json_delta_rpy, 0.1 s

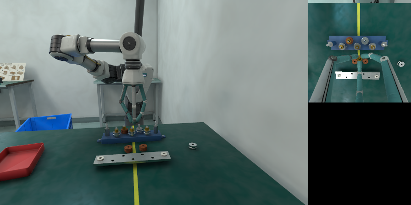R 676 -184 101, 0 -1 -100, 69 72 0, 11, tips 0 -11 199, 9 6 200, -12 7 200. Base. Camera 1295 -349 329, -90 37 -24, 38 93 0

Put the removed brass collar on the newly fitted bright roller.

{"arm": {"position": {"x": -11.2, "y": 8.8, "z": -4.3}, "grip": 0.00}}
